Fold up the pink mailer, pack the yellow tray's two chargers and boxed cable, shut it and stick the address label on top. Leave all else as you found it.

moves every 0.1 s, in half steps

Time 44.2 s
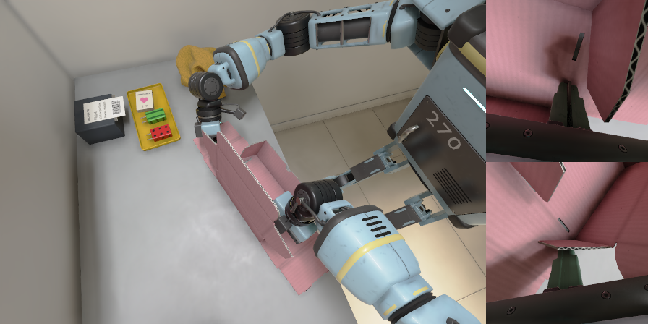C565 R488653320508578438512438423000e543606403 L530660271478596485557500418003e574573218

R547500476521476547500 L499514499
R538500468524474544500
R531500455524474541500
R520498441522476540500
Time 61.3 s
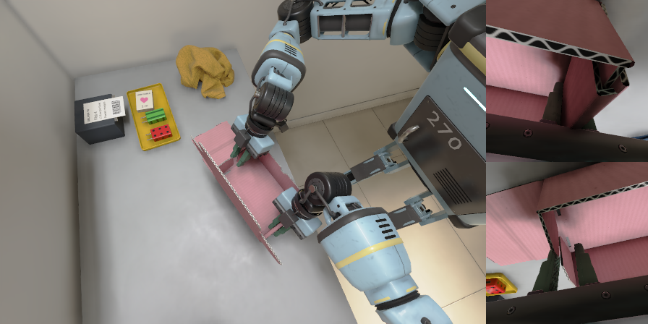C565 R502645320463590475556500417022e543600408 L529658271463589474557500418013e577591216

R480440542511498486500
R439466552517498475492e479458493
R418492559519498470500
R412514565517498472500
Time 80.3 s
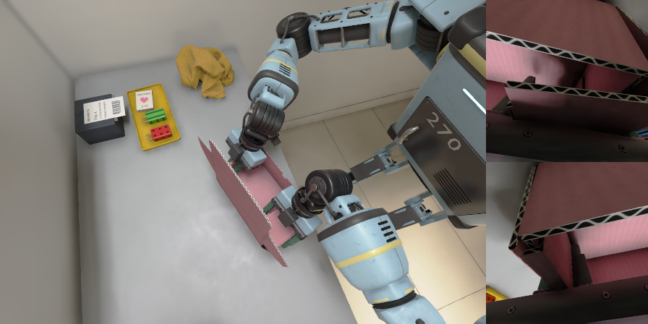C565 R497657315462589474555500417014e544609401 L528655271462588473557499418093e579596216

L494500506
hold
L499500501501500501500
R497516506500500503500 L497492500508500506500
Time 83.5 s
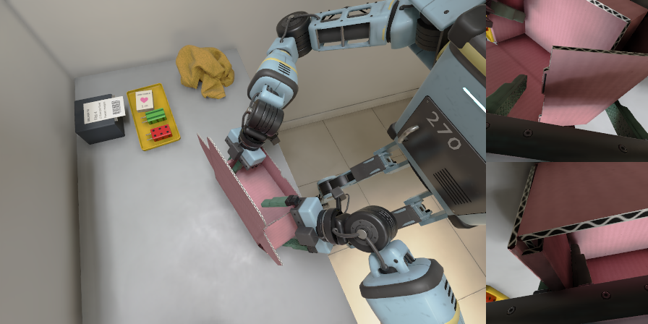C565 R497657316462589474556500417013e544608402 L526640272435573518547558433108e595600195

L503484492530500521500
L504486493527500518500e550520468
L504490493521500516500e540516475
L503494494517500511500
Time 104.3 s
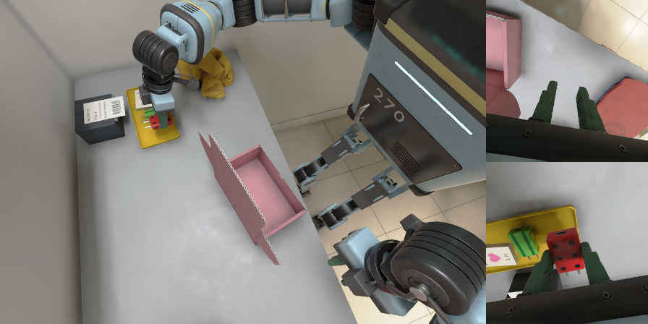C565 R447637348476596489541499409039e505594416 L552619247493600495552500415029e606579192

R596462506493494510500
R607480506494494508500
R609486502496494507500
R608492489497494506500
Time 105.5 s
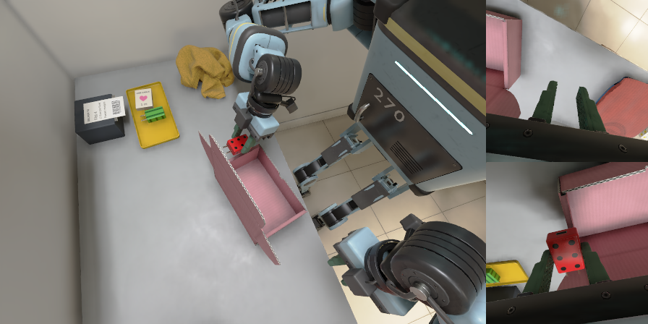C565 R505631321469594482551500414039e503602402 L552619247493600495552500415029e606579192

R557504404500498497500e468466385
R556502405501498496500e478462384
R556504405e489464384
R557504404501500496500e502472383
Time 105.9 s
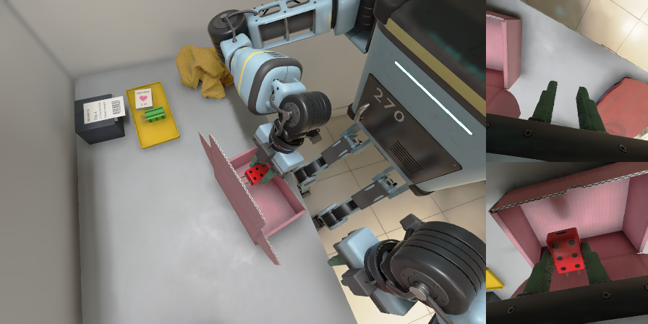C565 R517632300471594483551500414039e498595376 L552619247493600495552500415029e606579192

R554510410501500496500e509472393
R541538431506498492500e514494424
R526564458507498487500e517522458
R511578480506500486500e516540487
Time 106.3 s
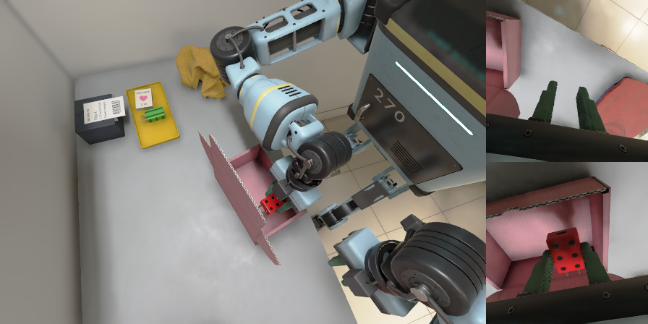C565 R526640285477596487552501414039e501594359 L553619246493600495552500415029e606579192

R503578494506500486500e514540503
R500564500504500490500
R501552501503500494500
R501536501503500497500
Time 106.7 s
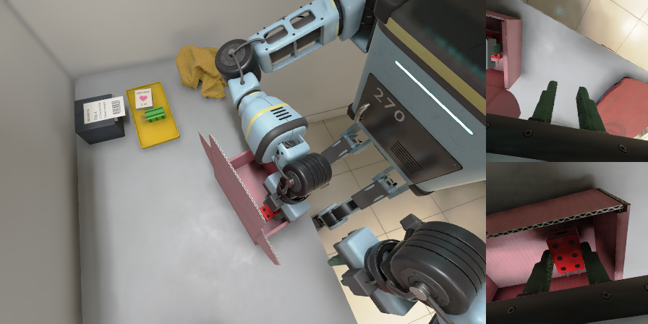C565 R526654284484598490552500414039e503601359 L553619247493600495552500415029e606579192

R500522500
R500510500
R500502500500500500510
R500500500500500500508
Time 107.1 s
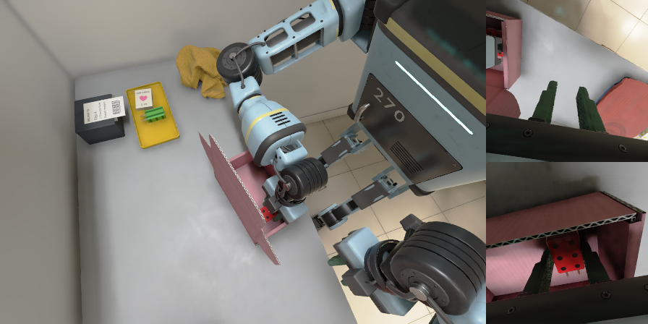C565 R526657284485598491552500414039e504602359 L553619247493600495552500415029e606579192

hold
hold
hold
hold
R501488501
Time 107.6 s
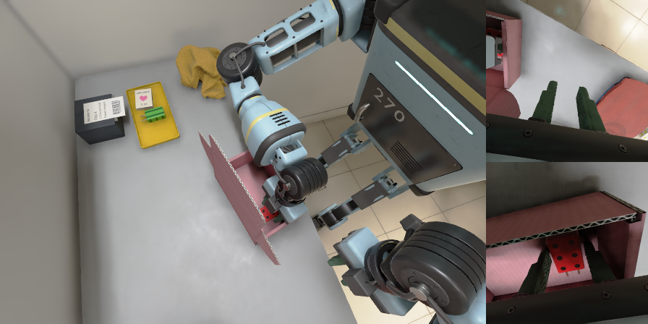C565 R526657284485598491552500414047e504602359 L553619247493600495552500415029e606579192

R501472501
R501444501497500506500
R500422503491500514500e484458496
R491406511487500521500
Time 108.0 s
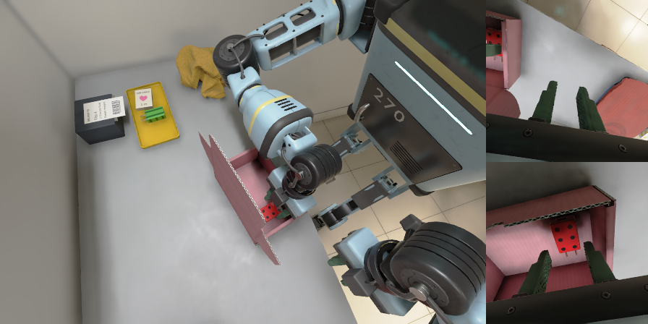C565 R526644285478597487552500414047e502597359 L553619247493600495552500415029e606579192

R480406525483500525500
R462438552487500518500
R446472576494502511500
R439490589497502506500e481484612
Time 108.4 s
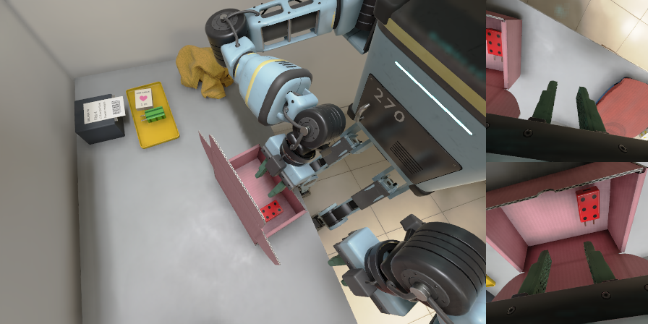C565 R518632297466592480551500414047e497590371 L553619247493600495552500415029e606579192

R440496590497502503500e490482620
R439498592499502501500e501484626
R439496592499502501500e512484626
R439496592499502501500e522482622
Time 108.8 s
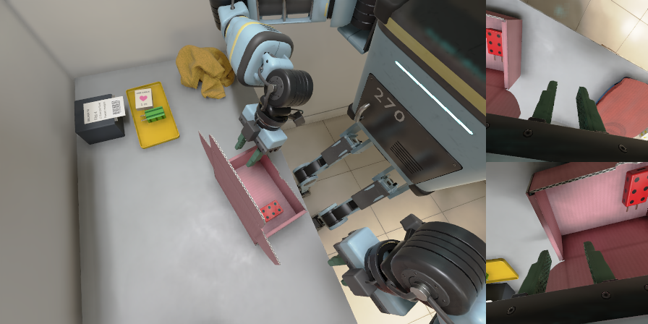C565 R504631317465591478550499413047e497587398 L553619247493600495552500415029e606579192

R437498590499502501500e531480622
R437498587499502501500e539478613
R433496586499502501504e546478606
R426494579500504497500e543476586
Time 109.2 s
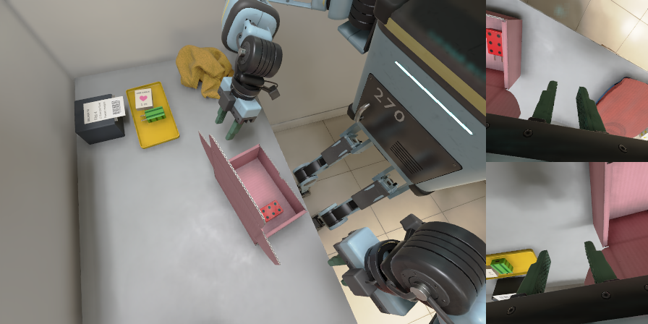C565 R491630336464591478549498413051e505582423 L553619247493600495552500415029e606579192

R418496570503504494506e537476565
R413496563503504492500
R409500562504506490500
R409508559506506489500
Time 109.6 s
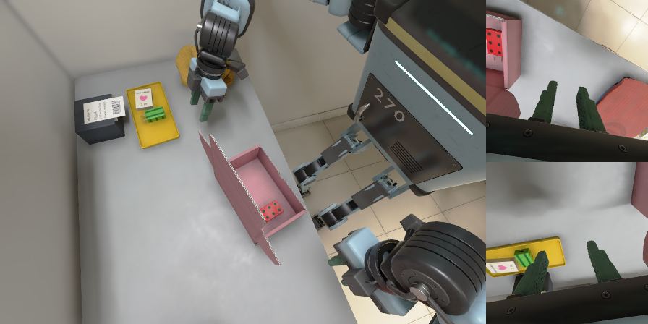C565 R472630350469593481545497411055e512578433 L553619247493600495552500415029e606579192

R408516555506506489500
R411526552509506489500
R411534549510506487503
R414538546510506487500
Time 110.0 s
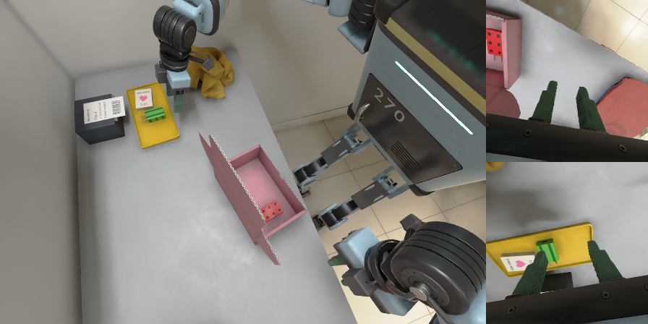C565 R452636362478597488541498409058e510579431 L553619247493600495552500415029e606579192

R418538542509506489500e473508459
R435530534509504492500e479504465
R457518522506502494500e485504473
R480510511e492502486
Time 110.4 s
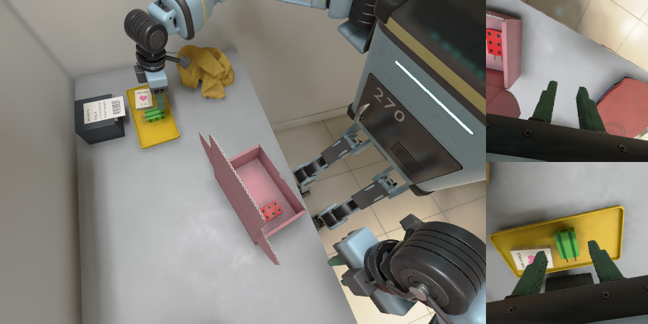C565 R440641368485599493539500408058e506581424 L552619247493600495552500415029e606579192

hold
hold
hold
R494528497500502500500
R490554496
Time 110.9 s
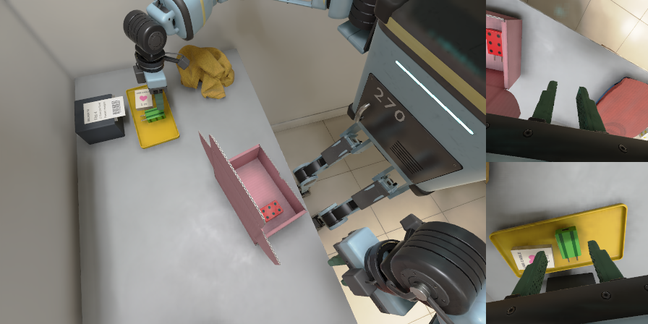C565 R440643368484598493539500408058e505581423 L553619247493600495552500415029e606579192

R493562496
R493550496
R494542497
R493534499
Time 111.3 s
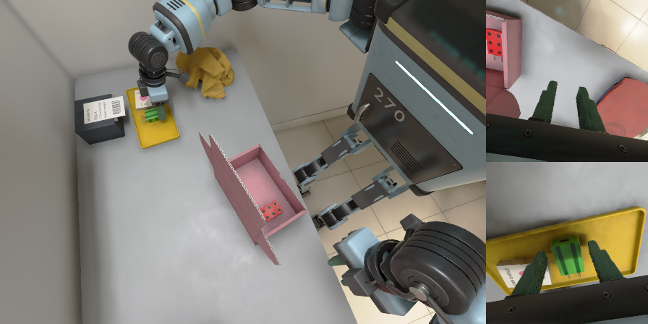C565 R438655367484599493538500408058e504586419 L553619247493600495552500415029e606579192

R496520499
R499508499
hold
R500500500500500500493
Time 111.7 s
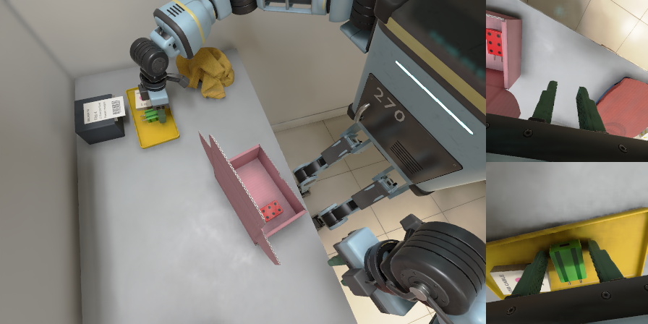C565 R437658367484599493538500408058e504587418 L553619247493600495552500415029e606579192

hold
R500500500500500500493
hold
R501498501500500500493
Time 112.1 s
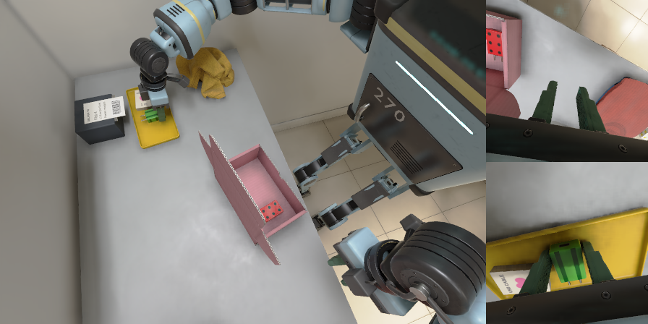C565 R437658367484599493538500408045e504587418 L553619247493600495552500415029e606579192

hold
R500500500500500500493
hold
R500500500500500500493
R500500500500500500504
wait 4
R500490500
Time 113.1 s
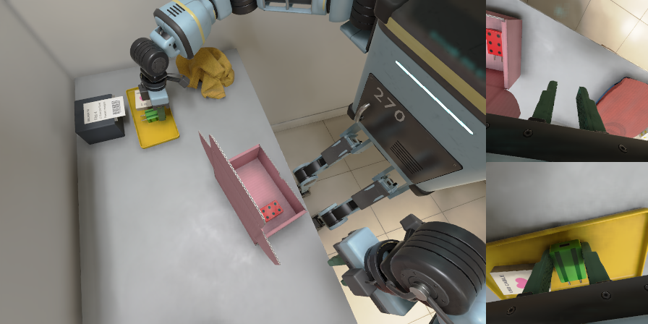C565 R438658367484599493538500408039e504587419 L553619247493600495552500415029e606579192

R500476500
R503450500500500503500
R510430499497498506500
R521414496493496510500e517464542
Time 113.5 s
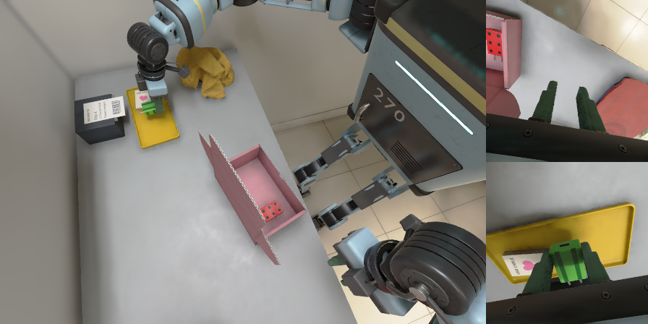C565 R439646367481598492539500408039e505584422 L552619247493600495552500415029e606579192

R538414490491496511500e524466550
R561430479493496513500e528472551
R579454466494494511500
R591476458494494508500
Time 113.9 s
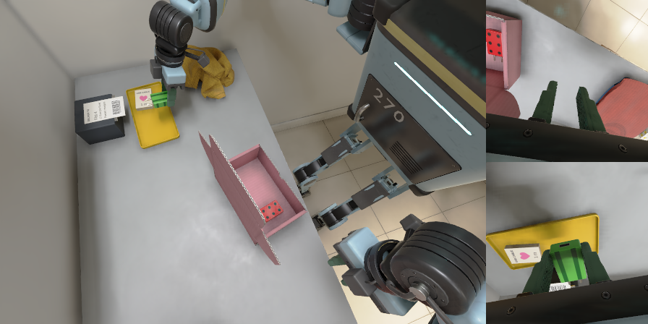C565 R453633361472595486543499410039e510578432 L553619247493600495552500415029e606579192

R592486454496494507500
R592492454497496506500
R594492452497496506500
R595494451499494504500
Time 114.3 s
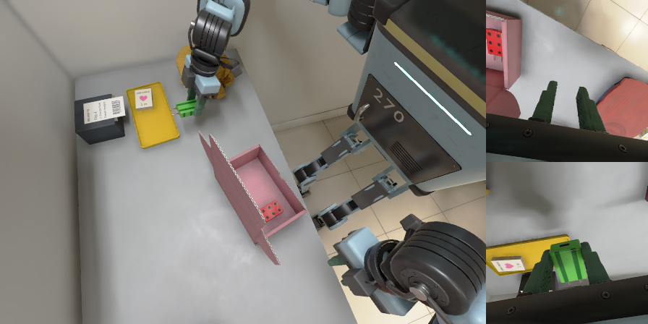C565 R471631353468593483545499411039e512578434 L552619247493600495552500415029e606579192

R594496449497494503500
R591498447499494501500e479506470
R588502444500494500500e470510453
R581504434501494499500e461516432
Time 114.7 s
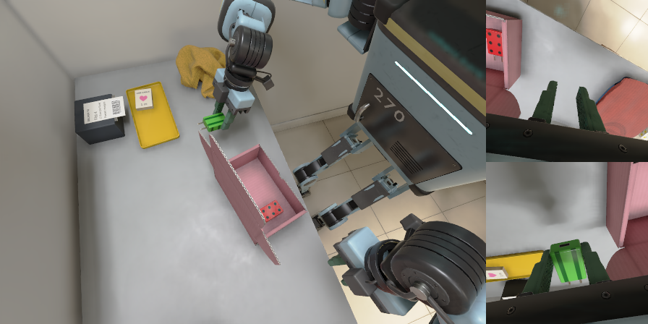C565 R492631339468593481550499413039e508580428 L553619247493600495552500415029e606579192

R577506427503496497500e455522409
R570504420504498496500e454520397
R564508417503498494500e461520390
R560516418504498493500e471522388
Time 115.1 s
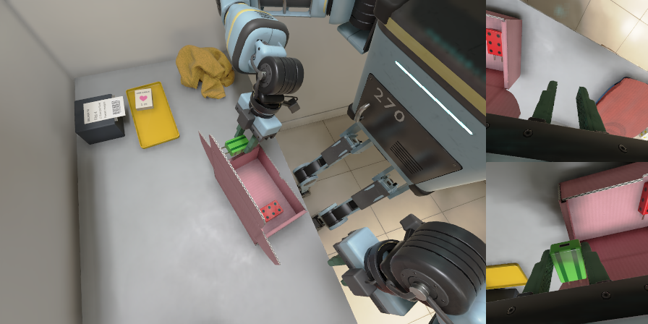C565 R507632322471594483551500414039e499584407 L553619247493600495552500415029e606579192

R554528427506498492500e482526397
R537550452506498489500e496534434
R518574476509498486500e504540467
R506576494507500487500e507536490
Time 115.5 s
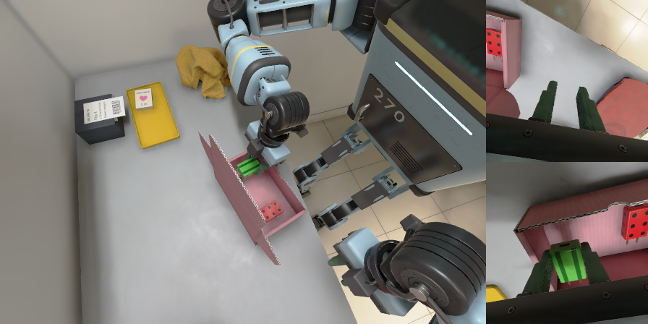C565 R514645313480597488552500415039e497592391 L553619247493600495552500415029e606579192

R501566499504500490500e508530497
R500556500503500492500e508524503
R500544500
R500532500501500499500
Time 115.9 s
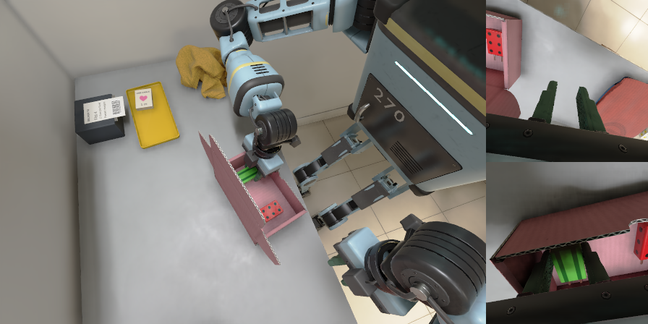C565 R514656313485598490552500414039e499597391 L553619247493600495552500415029e606579192

R500520500501500499500
R500510500
R500504500500500500510
R499500501500500500508
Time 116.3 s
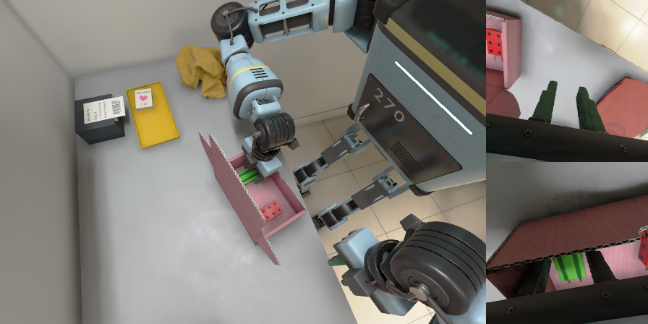C565 R514658313485598491552500414049e499598391 L553619247493600495552500415029e606579192

hold
R500498500
hold
hold
hold
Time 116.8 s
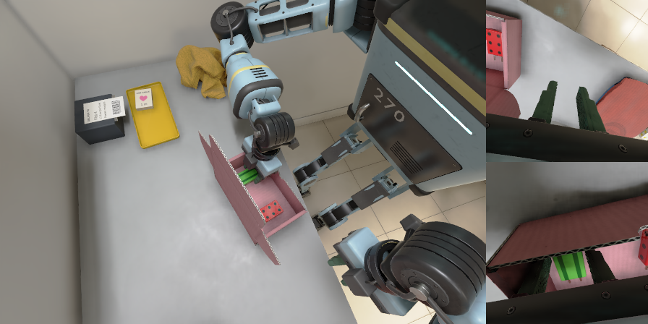C565 R514658313485598491552500414047e499598391 L553619247493600495552500415029e606579192

R501490501
R501476501
R499450499497500506500
R494428497494500511500
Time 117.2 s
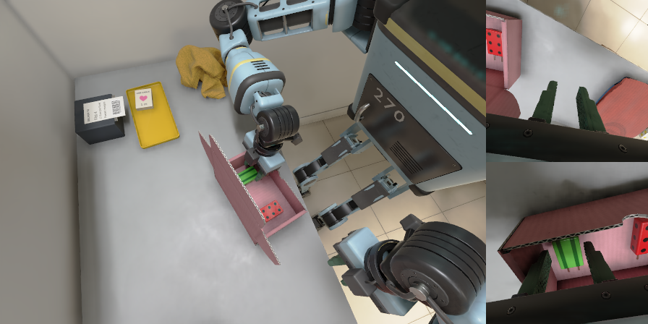C565 R514650313483598489552500415047e498596391 L552619247493600495552500415029e606579192

R483410497487502518500e489456508
R472406503483508523500e490452518
R457424528482518518500
R446448556482530510500
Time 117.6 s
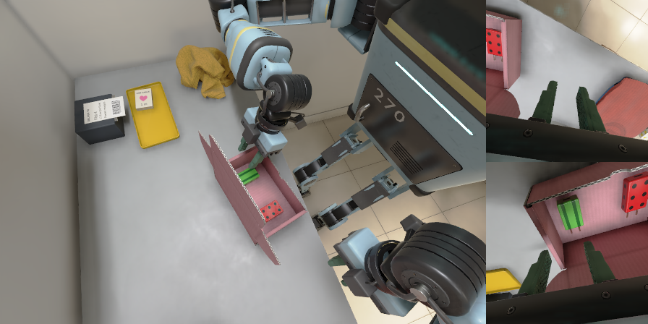C565 R507632316468593480544496410047e497587397 L553619246493600495552500415029e606579192

R439466575482536501500
R439478580482540496503
R436482580483542494500e539478605
R435482576484544493507e541474589
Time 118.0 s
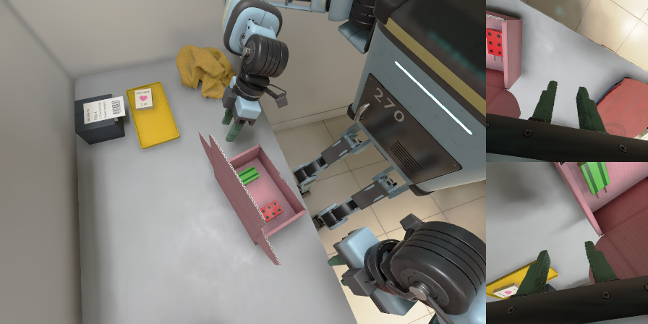C565 R493627333464591478515482403056e503584419 L553619247493600495552500415029e606579192

R429482568484548490500e536476571
R428486561485550484507
R426486553486552483500
R425486549489552483506
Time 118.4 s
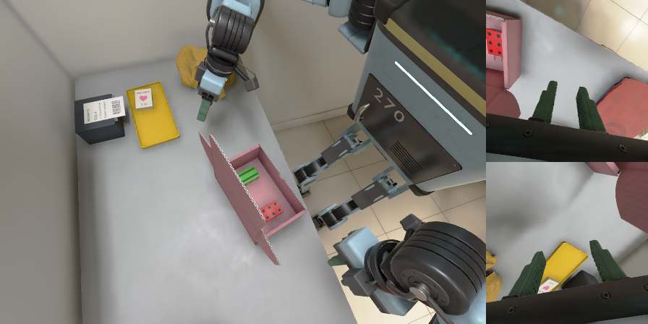C565 R478624346467592481476472407069e510579431 L553619247493600495552500415029e606579192

R422492549492552483500
R418496551496552484500
R414502549503552489500
R411506546510550490500
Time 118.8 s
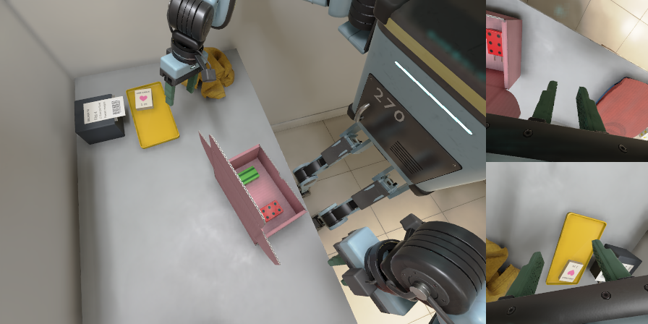C565 R460623357471595492440475424069e510579431 L553619247493600495552500415029e606579192

R408512546517550492500e468500450
R408516546521550493503e463498440
R406518545523550492500
R408520543523548492500
